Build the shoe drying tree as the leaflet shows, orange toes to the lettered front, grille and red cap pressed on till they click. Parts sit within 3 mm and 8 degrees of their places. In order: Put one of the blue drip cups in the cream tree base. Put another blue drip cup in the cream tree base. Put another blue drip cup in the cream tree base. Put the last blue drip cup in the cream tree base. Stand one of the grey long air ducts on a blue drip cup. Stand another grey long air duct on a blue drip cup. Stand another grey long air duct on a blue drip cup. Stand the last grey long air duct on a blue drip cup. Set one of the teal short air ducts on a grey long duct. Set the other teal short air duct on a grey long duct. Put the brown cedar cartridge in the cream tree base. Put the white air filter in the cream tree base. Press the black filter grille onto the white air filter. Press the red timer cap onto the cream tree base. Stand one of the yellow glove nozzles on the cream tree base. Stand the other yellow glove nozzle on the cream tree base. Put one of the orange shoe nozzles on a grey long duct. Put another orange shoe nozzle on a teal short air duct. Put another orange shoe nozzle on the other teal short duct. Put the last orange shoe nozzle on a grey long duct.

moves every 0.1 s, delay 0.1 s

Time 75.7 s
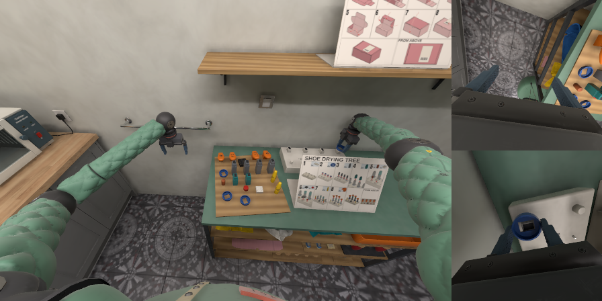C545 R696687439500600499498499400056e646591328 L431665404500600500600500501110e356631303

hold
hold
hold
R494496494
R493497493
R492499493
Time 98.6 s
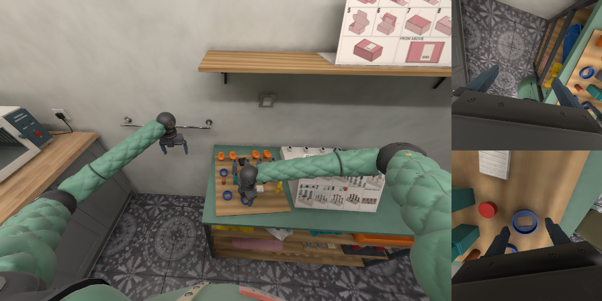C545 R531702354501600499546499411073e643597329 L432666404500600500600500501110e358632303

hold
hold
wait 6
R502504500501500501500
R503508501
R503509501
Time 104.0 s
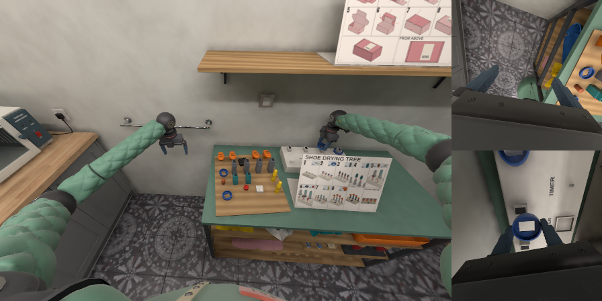C545 R663682438500600499511499401056e660583318 L431666404500600500600500501110e357632303

R508507501500500499500
R501503499
hold
hold
R499498499
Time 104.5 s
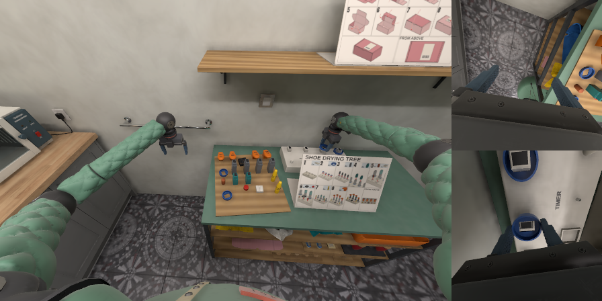C545 R667685439501600499511499401056e658585319 L431666404500600500600500501110e357631303

hold
hold
hold
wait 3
R499497498
R498496498
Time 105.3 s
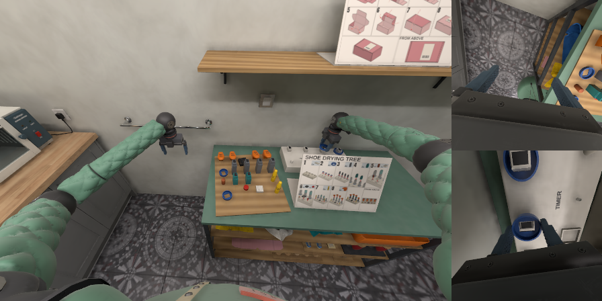C545 R667685439501600499511499401056e658585320 L431666404500600500600500501110e357631303

hold
R498497498
hold
hold
R499498499
R499499499
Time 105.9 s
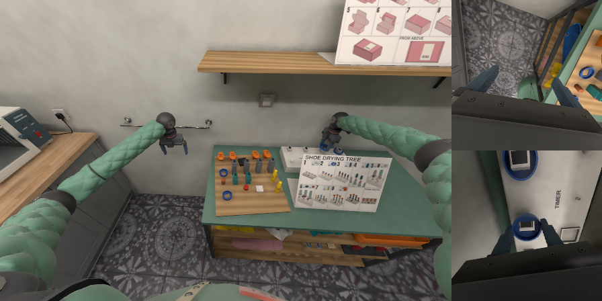C545 R667685439501600499511499401056e658585319 L431666404500600500600500501110e357631303

R499501500500499500500
R499503500
R499503499
R499503498
R499503498
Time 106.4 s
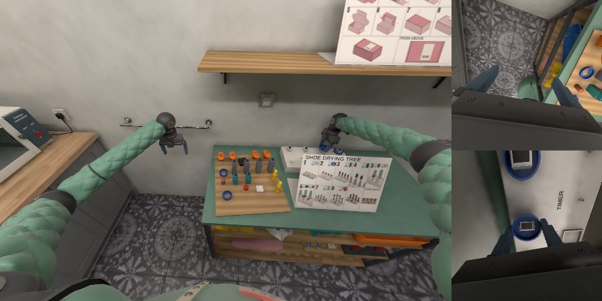C545 R667688440500600499512499401056e657587320 L432666404500600500600500501110e357631303

R499504499
R499503499
R498503498
R498504498
R499504498
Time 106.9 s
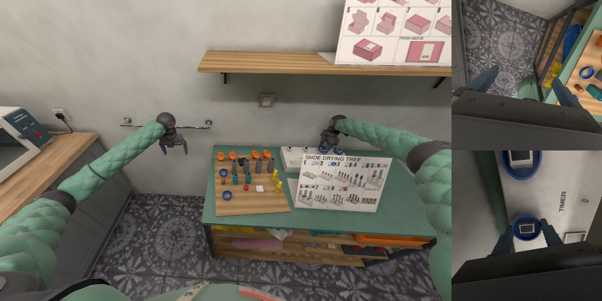C545 R667691440500600499512499401056e656588321 L431666404500600500600500501110e357631303

R499503499
R499503499
R499503498
R499502498
hold
